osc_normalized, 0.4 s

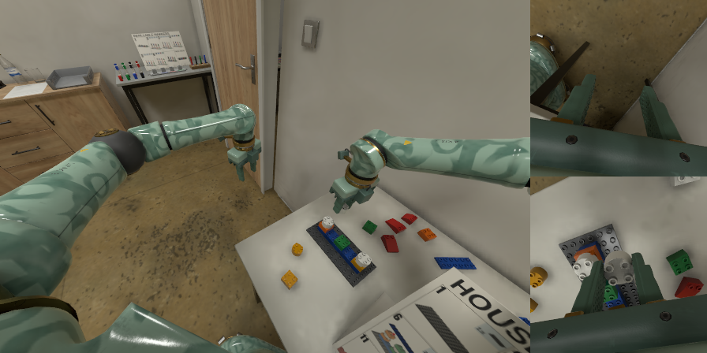R 540 -94 860, 1 0 -100, 67 -74 1, 31. L 588 236 853, 1 -1 -100, 94 -34 1, 52. Base. Camera 174 26 1301, 66 23 -71, 32 -95 0

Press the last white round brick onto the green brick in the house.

[-0.383, -0.090, -0.058, 0.007, 0.007, 0.174, 1.00, 0.000, 0.000, 0.000, 0.000, 0.000, 0.000, 0.06, 0.000, 0.000, 0.000]
